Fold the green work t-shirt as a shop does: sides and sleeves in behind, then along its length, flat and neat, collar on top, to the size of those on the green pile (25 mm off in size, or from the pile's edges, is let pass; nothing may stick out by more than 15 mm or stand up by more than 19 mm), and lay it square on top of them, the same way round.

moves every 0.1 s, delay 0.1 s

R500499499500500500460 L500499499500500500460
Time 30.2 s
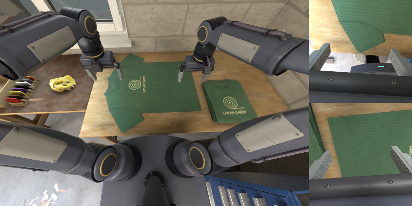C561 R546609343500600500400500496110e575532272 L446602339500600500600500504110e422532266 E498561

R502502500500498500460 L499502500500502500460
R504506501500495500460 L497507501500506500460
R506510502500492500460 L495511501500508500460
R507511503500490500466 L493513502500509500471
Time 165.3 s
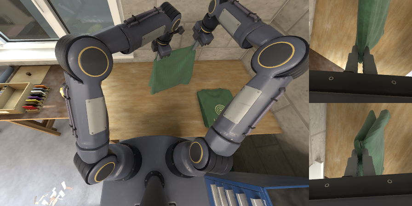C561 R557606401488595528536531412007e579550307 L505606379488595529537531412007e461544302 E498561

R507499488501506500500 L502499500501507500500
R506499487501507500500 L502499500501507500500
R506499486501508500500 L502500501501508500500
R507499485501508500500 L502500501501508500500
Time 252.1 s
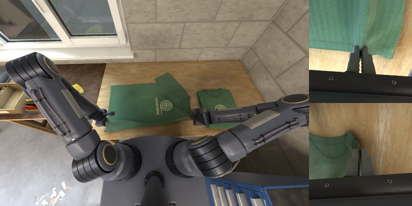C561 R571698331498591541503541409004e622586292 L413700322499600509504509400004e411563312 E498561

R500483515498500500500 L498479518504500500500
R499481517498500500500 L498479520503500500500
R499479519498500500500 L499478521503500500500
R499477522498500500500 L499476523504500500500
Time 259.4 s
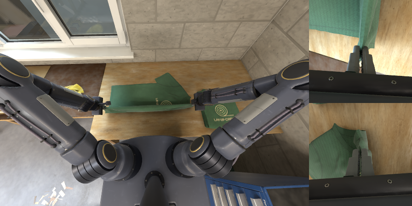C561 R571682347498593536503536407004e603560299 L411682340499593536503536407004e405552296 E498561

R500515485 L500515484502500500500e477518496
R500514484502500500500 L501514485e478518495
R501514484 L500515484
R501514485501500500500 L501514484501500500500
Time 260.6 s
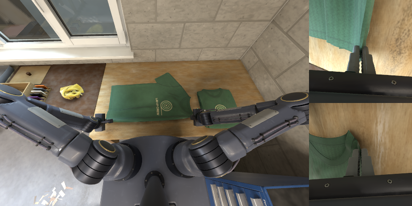C561 R571699330498591541503541409004e623588292 L412700322499591541503541409004e383574292 E498561

R500507492e509518489 L501507492501500500500
R500504495e505511493 L500504495
Re501503498
hold
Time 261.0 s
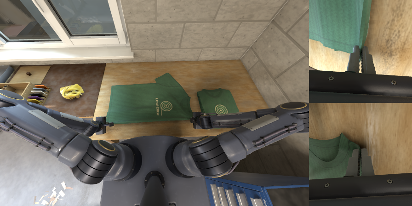C561 R571702327498591542503542409004e626595288 L412703320499591542503542409004e380579291 E498561

hold
hold
R500499499501500500523 L500499499500500500523
hold
hold
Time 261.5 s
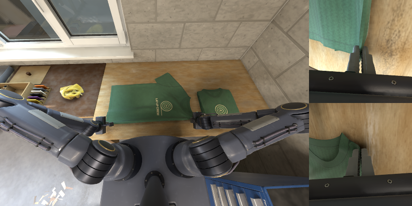C561 R571702327498591542503542410005e627595287 L412702320499591542503542409004e380579291 E498561

L499500499
hold
hold
hold
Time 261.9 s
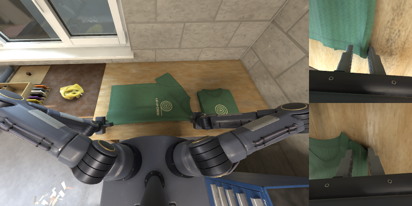C561 R571702327498591542503543410027e627595287 L412703319499591542503542409027e380579291 E498561

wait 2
R500498499 L500498499
R500497498e501500497 L500496498
R500493496e502499492 L500493496
R501489494e502494489 L501490494
R501485492e499488490 L501486492
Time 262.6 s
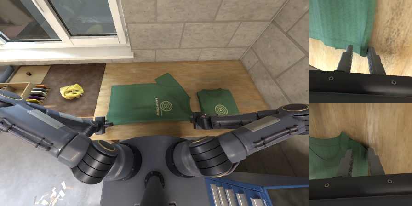C561 R571701326498591542503543410027e627595285 L412701319499591542503542409027e380577290 E498561

R500483491e498481492 L500482491
R500482491e496478492 L500481491
R500482491e496478491 L500482492
R500489494e497486494 L501489494
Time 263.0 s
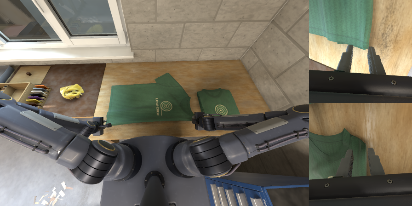C561 R571694323498590543503543410027e627587281 L412694315499591542503542409027e382569285 E498561

Re499496498
L500500499
hold
R500499499
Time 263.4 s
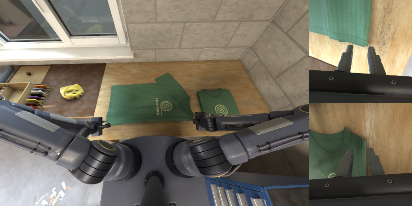C561 R571691322498591542503543410027e626583280 L412691314499591542503542409027e383566283 E498561

hold
R500496502499500500533 L500496502499500500533
R500490507497500500500 L499490507498500500500
R499486512496500500500 L499485511497500500500
R498484515496500499500 L500483514496500500500
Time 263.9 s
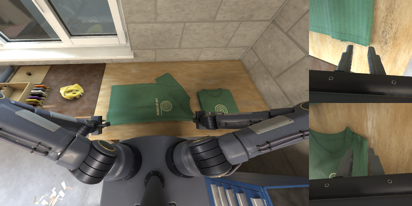C561 R571689323498591541503541409027e623579282 L412689316499591541503541409027e386563284 E498561

R497486518496500499500 L500486517496500500500
R497492521495500500500 L499491520495500500500
R496496525495500500500 L499495523495500500500
R496499527495500500500 L499498526495500500500
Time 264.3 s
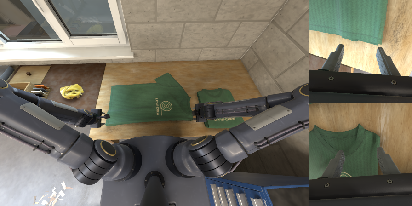C561 R570684332499594534503534406060e613566290 L412684323499594534503534406060e397553288 E498561

R496499528495500500500e484496522 L499500528495500500500
R496499531495500500500 L499499531495500500500
R495499534495500500500 L499499533495500500500
R495500535495500500500 L499499534495500500500
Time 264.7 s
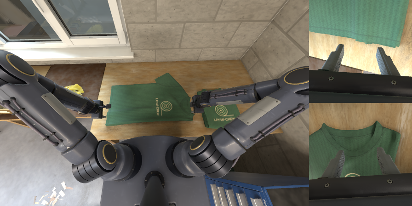C561 R569684345499596527503527404060e606564300 L411684336499596527503527404060e410552300 E498561

R495499534495501500500 L499499534495500500500e536507528
R495499534495500500500 L499499534495500500500e535510527
R495500533495500500500 L498500533495500500500e530513524
R495501532495500500500 L498500532495500500500e525516522
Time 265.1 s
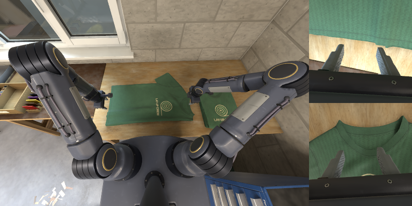C561 R566684360499598519503519402060e602569308 L411684351499598519504519402060e426554312 E498561

R495502530495500500500 L498502530495500500500e520518521
R495504530495500500500 L499505529495500500500e516521521
R496507528495500500500 L499507527496500500500e512524519
R496508527496500499500 L499509526496500500500
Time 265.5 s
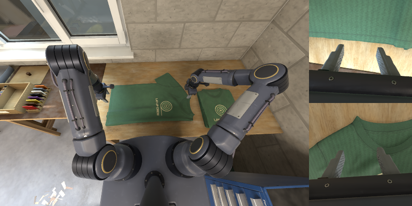C561 R564685374499599511503511401060e600579317 L410685365499599511503511401060e435562321 E498561

R497509525496500499500 L498509524496500500500
R497509523496500500500 L499509522496500499500
R497508519497500500500 L499509519496500499500
R497507517497500500500 L499508517496500500500
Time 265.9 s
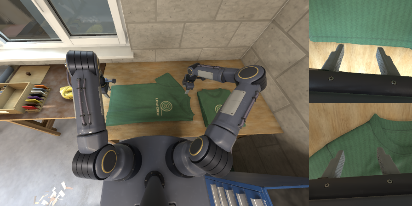C561 R563689386500600504503504400060e595589325 L410689376500600504504504400060e438572328 E498561

R499505511497500500500 L499505511
R500502504
R500499500 L500499499500500500500
L500499499
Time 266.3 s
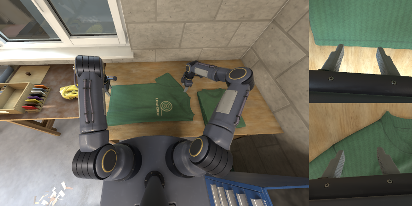C561 R562692391499600499503499400060e591594328 L410691381500600500504500400060e438579331 E498561

hold
hold
hold
R501507500 L500507501
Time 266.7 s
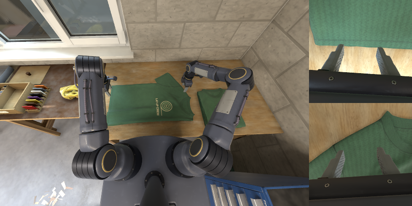C561 R562691391499600500503500400060e591594329 L410691382500600500504500400060e438579331 E498561

R503515501 L499515502
R503518501 L499518503
R502518500 L499518502
R501517500e499516503 L500517501
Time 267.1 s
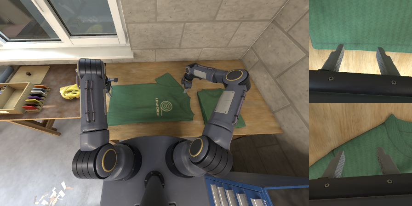C561 R563698392499600500503500400060e591598330 L409698383500600500504500400060e438584333 E498561

R501515500e498514503 L500514501
R501511499e498509502 L499510500
R500507499e499508501 L500509499
R500505499 L500506500
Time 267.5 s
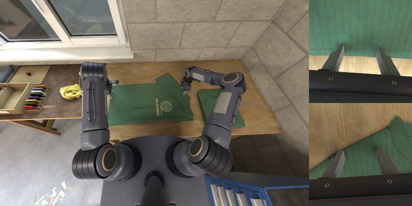C561 R564705392499600500503500400060e590604331 L409704383500600500504500400060e437590334 E498561

R500504499 L500504499
R500502499 L500502499
R500502499
hold
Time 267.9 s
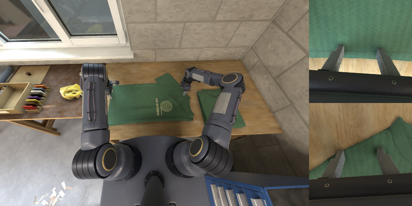C561 R564706392499600500503500400060e590605331 L409705384500600500504500400060e436591335 E498561

hold
R500501499500500499497 L500501499500500500497
hold
hold
R500501499500500500497
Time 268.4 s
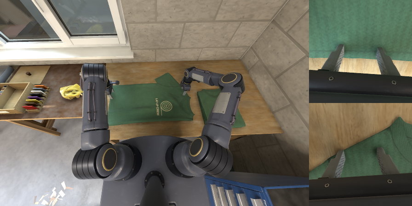C561 R564706392500600500503500400057e590605331 L409705384500600500504500400060e436591335 E498561

hold
R500501499500500500497 L500501498500500500497
hold
R500501498500500500497 L500501498500500500497
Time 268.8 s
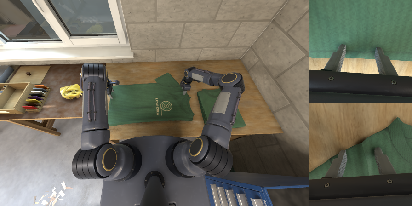C561 R564706392500600499503499400052e590605331 L409705384500600500504500400054e436591335 E498561

hold
R500501499500500500497 L500501499500500500497
hold
R500501498500500500497 L500501498500500500497
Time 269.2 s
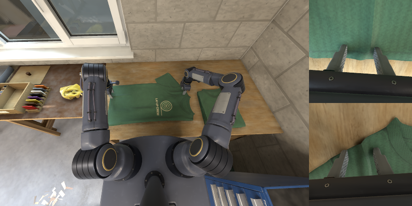C561 R564706392500600500503500400046e590605331 L409705384500600500504500400049e436591335 E498561

hold
R500501499500500500497 L500501499500500500497
hold
R500501499500500500497 L500501498500500500497
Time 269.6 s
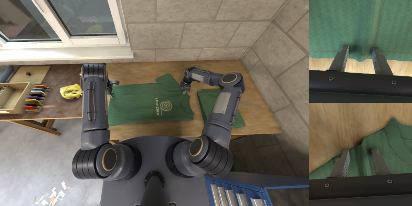C561 R564706392500600500503500400041e590605331 L409705384500600500504500400043e437591335 E498561

hold
R500501498500500500497 L500501499500500499497
hold
R500501499500500500497 L500501499500500500497
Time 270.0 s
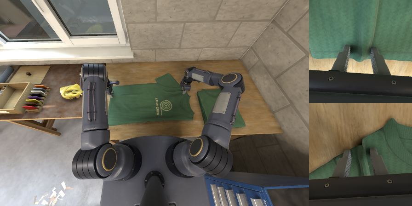C561 R564706392500600500503500400035e590605331 L409705384500600500503500400038e436591335 E498561

hold
R500501499500500500497 L500501498500500500497
hold
R500501498501500500497 L500501498500500500497
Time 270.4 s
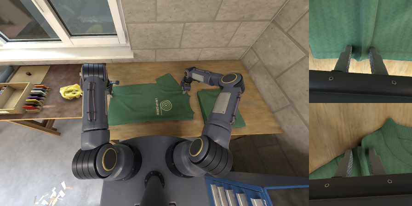C561 R564706392500600499503499400030e590605331 L409705384500600500503500400032e436591335 E498561

hold
R500501498500500500497 L500501498500500500497
hold
R500502499500500499497 L500501499500500500497
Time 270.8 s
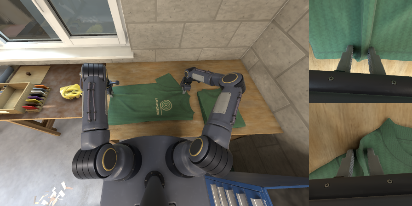C561 R564705392499600500503500400025e590605331 L409705384500600500503500400027e436591335 E498561

hold
R500501499500500500497 L500501499500500500497
hold
R500502499500500500497 L500501498500500500497
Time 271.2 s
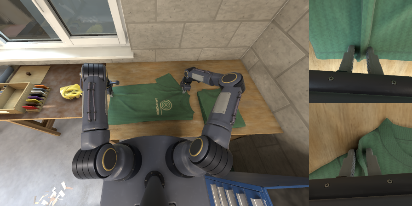C561 R564706392500600500503500400020e590605331 L409705384500600500503500400022e436591335 E498561

hold
R500501498500500500497 L500501499500500500497
hold
R500502499500500500497 L500501499500500500497
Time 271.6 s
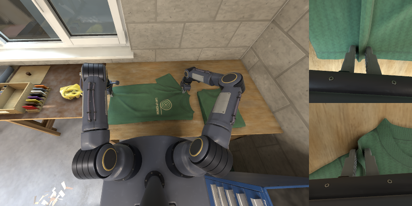C561 R564705392500600500503500400015e590605331 L409705384500600500503500400017e436591335 E498561

hold
R500501499500499500497 L500501499500500500497
hold
R500501498500500500497 L500501498500500500497
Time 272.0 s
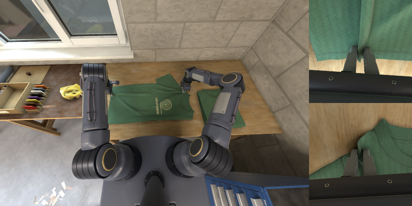C561 R564706393500600500503500400009e590605331 L409705384500600500503500400012e436591335 E498561

hold
L500501498500500500497
hold
L500501499
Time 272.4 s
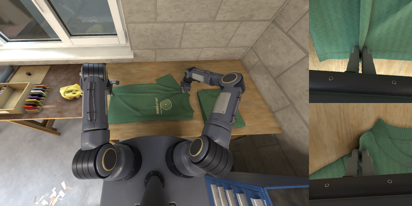C561 R564705392500600500503500400005e590605331 L409705384500600500504500400004e436591335 E498561

Le503505502
hold
hold
hold
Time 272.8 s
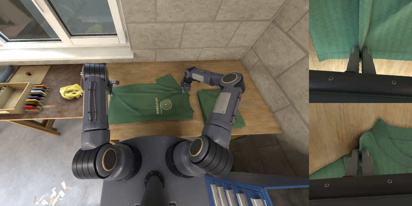C561 R564705392500600500503500400005e590605331 L409705384500600500504500400004e437591335 E498561

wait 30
R500502498500500500490 L500501499500500500490
hold
hold
hold
hold
hold
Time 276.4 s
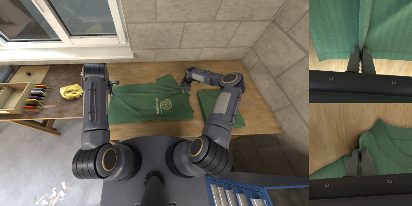C561 R564705392499600500503500400005e590605331 L409705384500600500504500400004e437591335 E498561

hold
R501497497499500499500 L500497497
R501493495 L500492495499500500500
R501488494498500500500 L499488494498500500500
R501485493 L499485493498500500500
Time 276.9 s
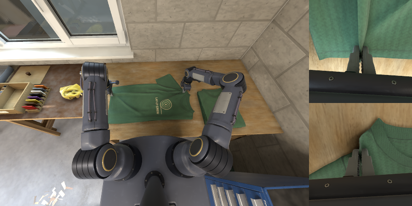C561 R564704391500600499503499400004e590603331 L409703382500600499504499400004e438590334 E498561

R501484492498500500500 L499484492498500500500
R501483490 L499483490498500499500
R501482489498500500500 L500482489498500499500
R501481488498500500500 L500482488498500500500
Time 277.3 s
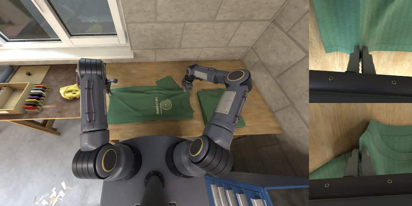C561 R564697388500600496503496400004e592598329 L409696379501600496504496400004e438584333 E498561

R501480486498500500500 L499481485
R501479484e508486492 L499479483498500500500
R501478482499500500500 L500478482
R502478481498500500500 L500478481498500500500e506481491
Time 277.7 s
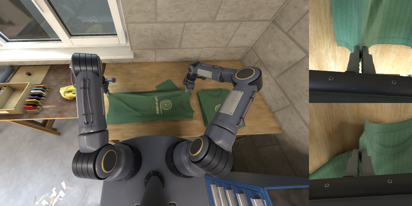C561 R565688382500600494503494400004e595591325 L409688373500600494504494400004e438575329 E498561

R501478480498500500500 L500478480
R501478479498500500500 L500478479498500500500
R501477477498500500500 L500477478
R501477477498500500500 L500478477498500500500
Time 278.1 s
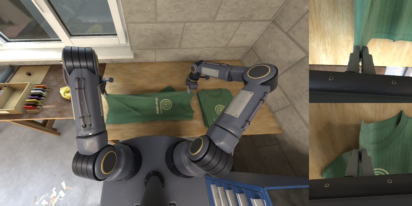C561 R565679373500600492503492400004e598582319 L409679364500600492504492400004e440565324 E498561

R500477477498500500500 L501478476498500500500
R501478477498500500500 L501478477497500500500
R501478476498500500500 L500478476497500500500e506482485
R501479476497500500500 L501479476e506483484
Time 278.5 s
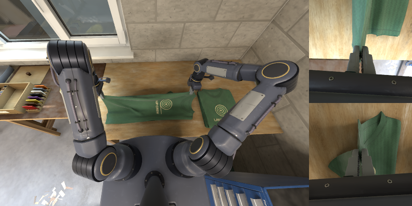C561 R566669363500599489503489401004e600572312 L409669354500599489504489401004e441556317 E498561

R501480475497500500500 L501480475498500500500
R500480475498500500500 L500481475497500500500
R500481476498500500500 L500481475497500500500
R501482476497500500500 L501482475498500500500
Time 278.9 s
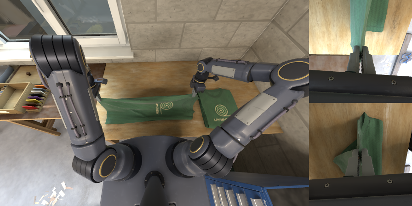C561 R566660353500599486503486401004e601563304 L410660344501599486504486401004e442547309 E498561

R501483476e502487483 L501483476498500500500
R501484476498500500500 L500484477497500500500
R501485478 L500486478
R500486480498500500500 L501487480498500500500
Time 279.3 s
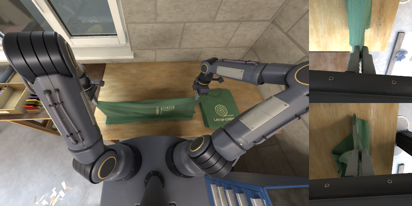C561 R566654343500599483503483402004e601557296 L410653334500599483504483402004e442541300 E498561

R500488480498500499500 L500488480e502492484
R500489482498500500500 L500489482498500500500e502493486
R501490484498500500500 L500490483e500493487
R501491485 L500492485499500500500e500494488
